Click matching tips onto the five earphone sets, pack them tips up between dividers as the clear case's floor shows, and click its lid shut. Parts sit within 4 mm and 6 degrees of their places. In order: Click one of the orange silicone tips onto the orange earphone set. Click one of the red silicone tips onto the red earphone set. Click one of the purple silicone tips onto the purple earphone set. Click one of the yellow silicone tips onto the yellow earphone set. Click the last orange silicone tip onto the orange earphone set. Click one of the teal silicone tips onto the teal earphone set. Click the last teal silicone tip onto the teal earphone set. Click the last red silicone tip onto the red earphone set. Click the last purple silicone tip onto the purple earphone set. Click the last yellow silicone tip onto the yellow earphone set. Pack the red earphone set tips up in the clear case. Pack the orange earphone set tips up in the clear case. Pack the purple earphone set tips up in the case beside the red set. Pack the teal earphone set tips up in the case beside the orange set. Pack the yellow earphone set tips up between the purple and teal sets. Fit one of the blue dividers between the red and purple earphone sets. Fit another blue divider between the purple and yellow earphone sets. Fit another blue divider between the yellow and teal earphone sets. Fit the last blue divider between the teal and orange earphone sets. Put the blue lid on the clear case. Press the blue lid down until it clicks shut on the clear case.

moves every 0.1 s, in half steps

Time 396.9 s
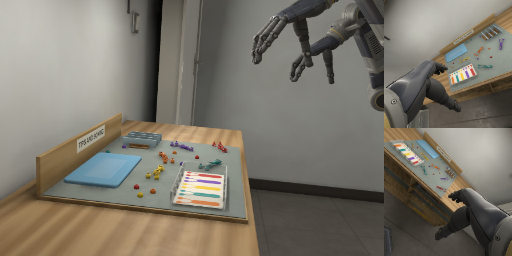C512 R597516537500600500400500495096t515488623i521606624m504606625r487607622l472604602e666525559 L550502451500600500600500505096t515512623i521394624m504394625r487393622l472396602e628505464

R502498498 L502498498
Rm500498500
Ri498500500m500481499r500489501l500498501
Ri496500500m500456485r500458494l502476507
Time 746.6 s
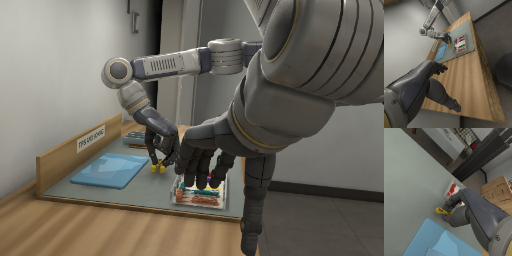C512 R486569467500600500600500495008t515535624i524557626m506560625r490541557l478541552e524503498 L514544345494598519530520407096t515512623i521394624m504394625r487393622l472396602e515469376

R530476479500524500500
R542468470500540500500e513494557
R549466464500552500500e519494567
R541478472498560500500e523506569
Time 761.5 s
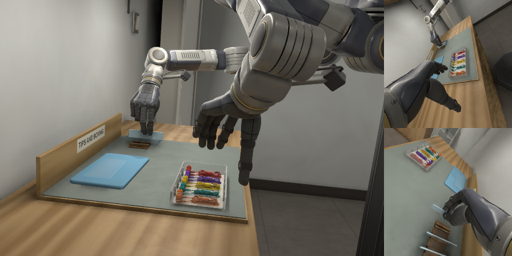C512 R475561512498600497489496401000t515540624i523553625m505553625r490543556l478542551e542506577 L520544394494598519530520407096t515512623i521394624m504394625r487393622l472396602e521469425

R570498407515500501500e489470494
R571498402516500500500
R573498402516500500500
R573498402516500500500e473458459
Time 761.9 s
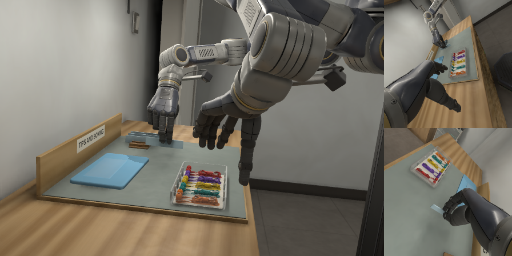C512 R490561491498600510490509401000t515540624i523553625m505553625r490543556l478542551e539499574 L520544394494598519530520407096t515512623i521394624m504394625r487393622l472396602e521469425

R573498402517502502500
R571498402516502500500
R570498407515500501500
R567500412515500501500e475466415
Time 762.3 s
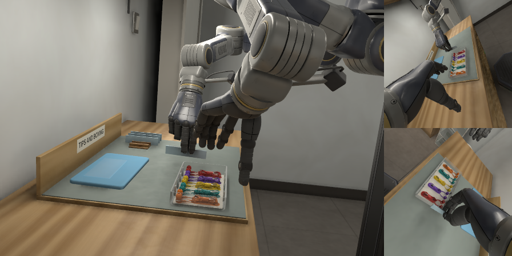C512 R505561471497597522489522403000t515540624i523553625m505553625r490543556l478542551e532490559 L520544394494598519530520407096t515512623i521394624m504394625r487393622l472396602e521469425

R557500424513500501500e482468418
R546500441510500500500
R533502462506502501500
R520504479
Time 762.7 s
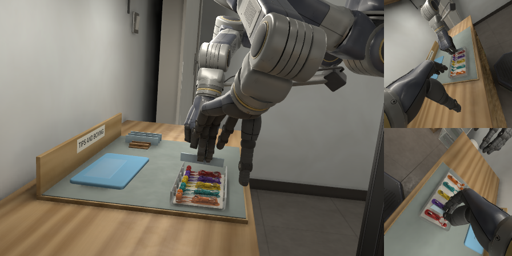C512 R514562459496596529488529405000t515540624i523553625m505553625r490543556l478542551e529485544 L520544393494598519530520407096t515512623i521394624m504394625r487393622l472396602e521469425

R510502492500500500500
hold
hold
hold
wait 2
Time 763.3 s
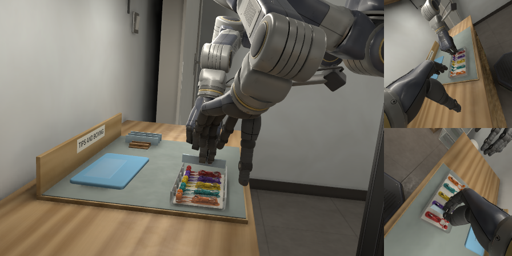C512 R514562458496596529488528405000t515540624i523553625m505553625r490543556l478542551e529485542 L520544394494598519530520407096t515512623i521394624m504394625r487393622l472396602e521469425

R502508500
R504514499
R504510501
R504502501
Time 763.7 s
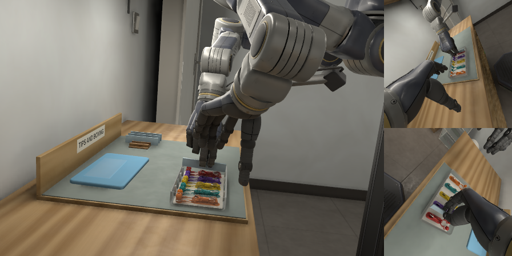C512 R515564458497596529488529405000t515540624i523553625m505553625r490543556l478542551e529487542 L520544394494598519530520407096t515512623i521394624m504394625r487393622l472396602e521469425

R506500501
R506500501500500500500
R502500502501500494500
R498504502500500490500
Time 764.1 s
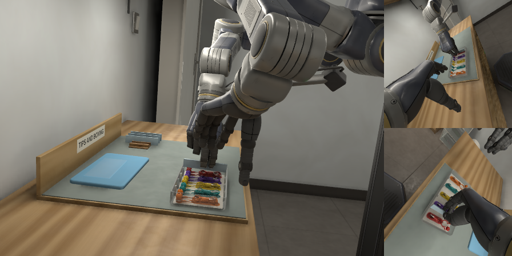C512 R515565458499596529489529405000t515540624i523553625m505553625r490543556l478542551e528487542 L520544394494598519530520407096t515512623i521394624m504394625r487393622l472396602e521469425

R498504500
R500502502
R502500500
R502502500
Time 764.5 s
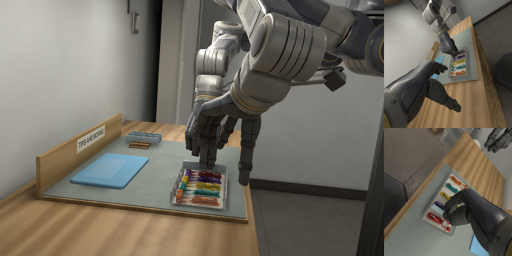C512 R515565458501596529490529405000t515540624i523553625m505553625r490543556l478542551e528489542 L520544394494598519530520407096t515512623i521394624m504394625r487393622l472396602e521469425

R502502500498500500500
R500500502496500499500
R501498506486500501500t500514494
R502498510474500504500e507518558
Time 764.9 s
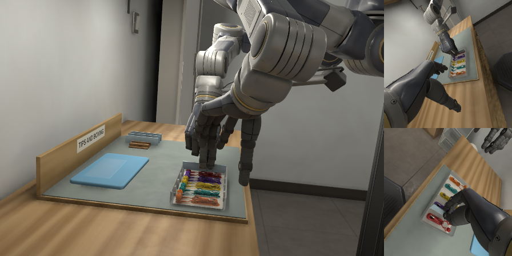C512 R515566458500598522490522403000t514540624i523553625m505553625r490543556l478542551e529490545 L520544393494598519530520407096t515512623i521394624m504394625r487393622l472396602e521469425

R503498514466500503500e512526571
R503500516464500504500
R503500516464500504500
R503498514466500505500
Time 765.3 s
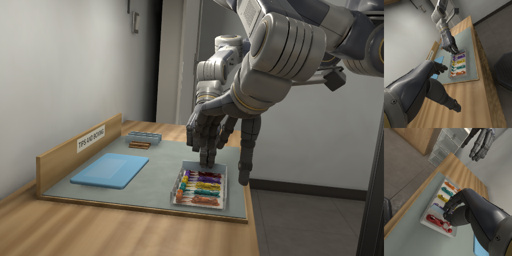C512 R515566460498600495489495401000t514540623i523553625m505553625r490543556l478542551e532498560 L519543394494598519530520407096t515512623i521394624m504394625r487393622l472396602e521469425

R504500509480500502500
hold
hold
hold
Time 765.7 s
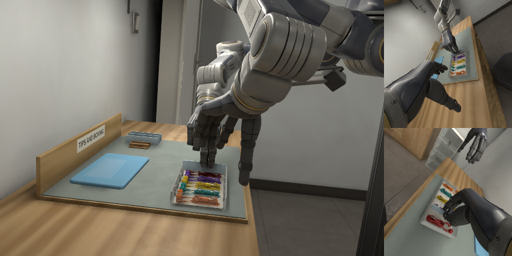C512 R515566460497599490490489401000t514540623i523553625m505553625r490543556l478542551e535502565 L520544393494598519530520407096t515512623i521394624m504394625r487393622l472396602e521469425

hold
hold
hold
R502502502
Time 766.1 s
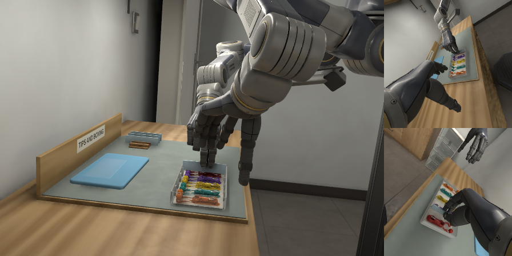C512 R515566460497599490490489401000t514540623i523553625m505553625r490543556l478542551e535502565 L520544394494598519530520407096t515512623i521394624m504394625r487393622l472396602e521469425

R502506502498500500500
R502510502
R503510503498500500500
R501510504
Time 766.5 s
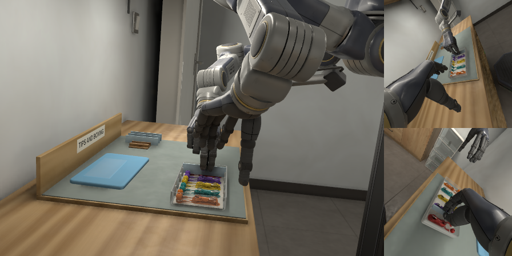C512 R515568460497599488490488401000t514540623i523553625m505553625r490543556l478542551e535504566 L520544394494598519530520407096t515512623i521394624m504394625r487393622l472396602e521469425

R500508502498500500500e500500500
Re500498500
hold
hold
Rt501513495
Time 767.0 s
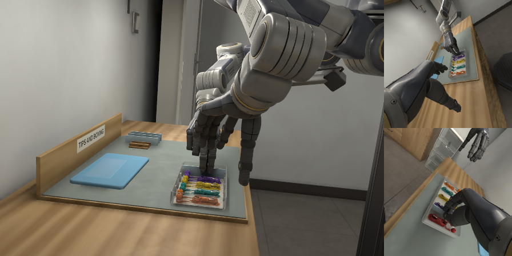C512 R515569460497599488490487401000t514540623i523553625m505553625r490543556l478542551e535504566 L520544394494598519530520407096t515512623i521394624m504394625r487393622l472396602e521469425

Rt500506498i500496499m500497499
Rt500499500i500501500m500501500
Rt500498500i500502500m500502500
Rt500498500i500503500m500502500
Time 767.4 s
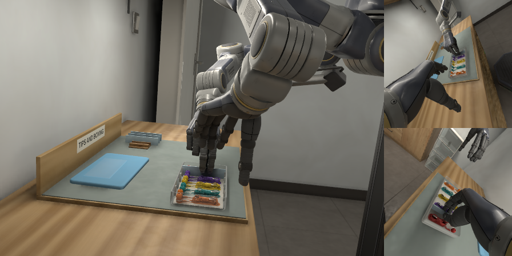C512 R515569460497599488490487401002t514538624i523555625m505555625r490543556l478542551e535504566 L520544394494598519530520407096t515512623i521394624m504394625r487393622l472396602e521469425

Ri500502500
Rm500501500
Rt500499500i500501500m500502500r500498503l500500502
Rt501498500i500502500m501503500r500498506l501498505
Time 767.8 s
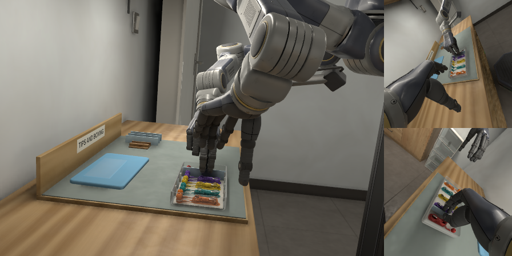C512 R515569460497599488490488401005t514537624i523557625m505557625r490541558l478542552e535504566 L520544394494598519530520407096t515512623i521394624m504394625r487393622l472396602e521469425

Rr500498506l500499503
Rt501499501r500500502l501498505
R502494502t500499501i501501501r500500502l500499504
R502488502r500499503
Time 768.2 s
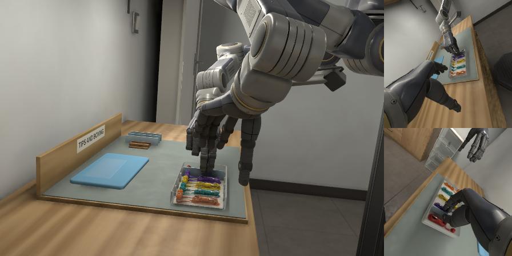C512 R515568460497599488490487401009t515535624i524559625m506559625r490541562l478539558e535504566 L520544394494598519530520407096t515512623i521394624m504394625r487393622l472396602e521469425

R502480502
R502472502r500500502
R502476502r500500502l501500501
Rr500501501
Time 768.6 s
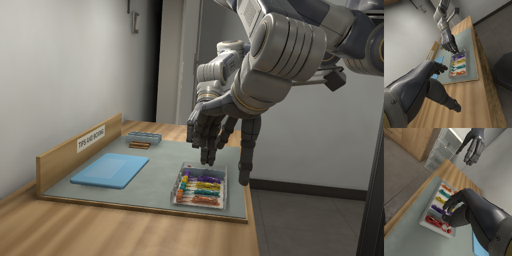C512 R515564460497599488490487401009t515535625i524559626m506559625r490540566l479539559e535502567 L520544394494598519530520407096t515512623i521394624m504394625r487393622l472396602e521469425

hold
hold
R492496518t500498500i500502500m500502501
R478494540
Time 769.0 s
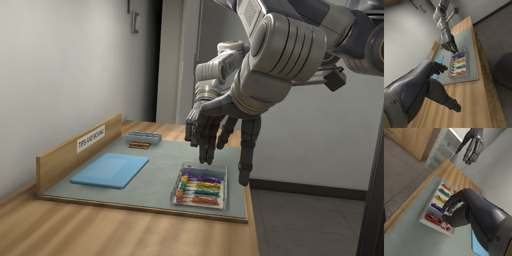C512 R513563463497599488490488401011t515534625i524560626m506560625r490540566l479539560e536502568 L520544393494598519530520407096t515512623i521394624m504394625r487393622l472396602e521469425

R459496566m500502500
R444500588e531522548
R434502601502500500500e533520546
R432500601e528520535
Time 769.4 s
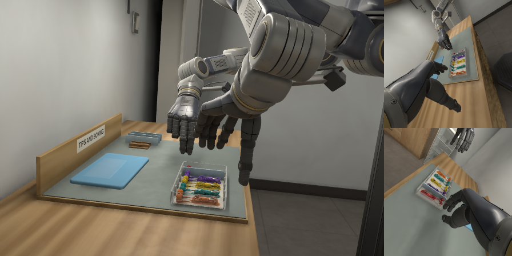C512 R500563482497599488490488401013t515533625i524561626m506561625r490540566l479539560e542507578 L520543394494598519530520407096t515512623i521394624m504394625r487393622l472396602e521469425

R432500601e524522525
R435502603502500500500e518516518
R435502603e510508510
R433502603502500500500e500502500
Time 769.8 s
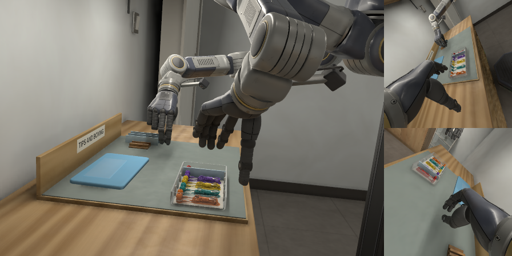C512 R485564505498599489489488401013t515533625i524561626m506561625r490540566l479539560e547510583 L520543394494598519530520407096t515512623i521394624m504394625r487393622l472396602e521469425

R434502601
R439502595502500500500
R448502581
R457500567502500500500
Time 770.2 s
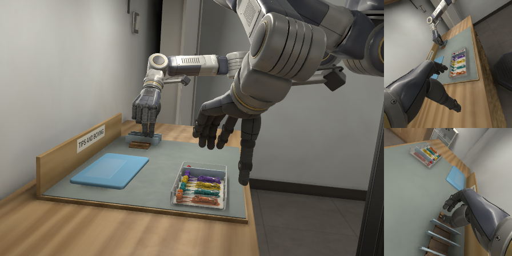C512 R472564524499599489489489401013t515533625i524561626m506561625r490540566l479539560e545511580 L520543394494598519530520407096t515512623i521394624m504394625r487393622l472396602e521469425

R470500548
R482500529502500500500
R493498514
hold
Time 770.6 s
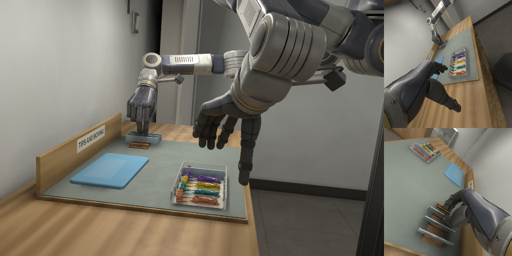C512 R468564530499599490490490401013t515533625i524561626m506561625r490540566l479539560e542510577 L520544394494598519530520407096t515512623i521394624m504394625r487393622l472396602e521469425

hold
hold
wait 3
R502504500
R502510500e494498493
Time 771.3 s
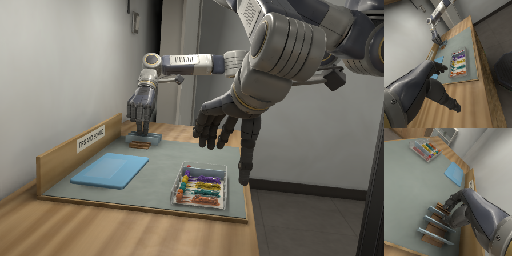C512 R468565530499599490489490401013t515533625i524561626m506561625r490540566l479539560e542510577 L520543394494598519530520407096t515512623i521394624m504394625r487393622l472396602e521469425

R504514499
R502516500
R502516500
R502512500
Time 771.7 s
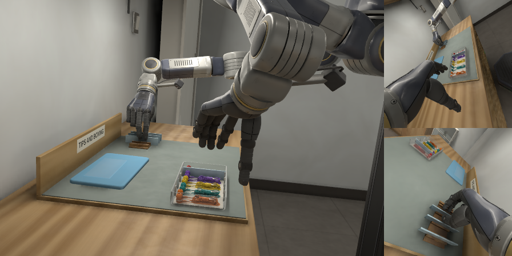C512 R468569529499599490490490401013t515533625i524561626m506561625r490540566l479539560e542511576 L520544394494598519530520407096t515512623i521394624m504394625r487393622l472396602e521469425

hold
hold
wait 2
Rt500505500i500494500m500496500
Rt500506500m500495500
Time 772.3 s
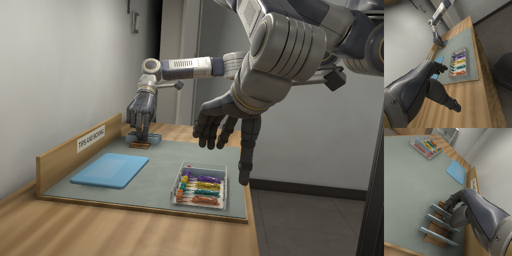C512 R468569530499599490489490401012t515533625i524560626m506560625r490540566l479539560e542511576 L520543394494598519530520407096t515512623i521394624m504394625r487393622l472396602e521469425

Rt500506500i500493499m500495500
Rt500506500i499494499m500495500
Rt500505500m500495500
Rt500500499i499499500m500495500
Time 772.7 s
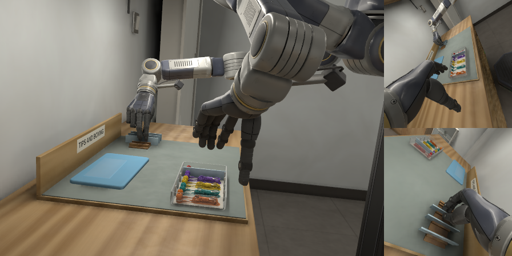C512 R468569530499599490489490401000t515539625i524554626m506554626r490540566l479539560e542511576 L520543394494598519530520407096t515512623i521394624m504394625r487393622l472396602e521469425

R504500501t501508497i499497498m500498498l500500499
Rt502515494i499494497m499496497r500500497l500500497
Rt503521492i498492497m499495496
Rt502519493m499493496r500500497
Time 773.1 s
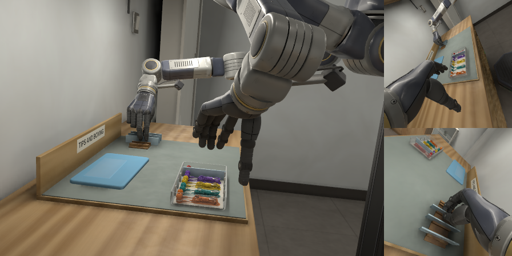C512 R468569530499599490489490401000t515540624i524554625m506554625r490540563l479539557e542511576 L520544394494598519530520407096t515512623i521394624m504394625r487393622l472396602e521469425

R502498500t502517493r500500497l501501498
Rt502516494i498490496l501501498
Rr500500497l501501498
Rr500500497l500500498
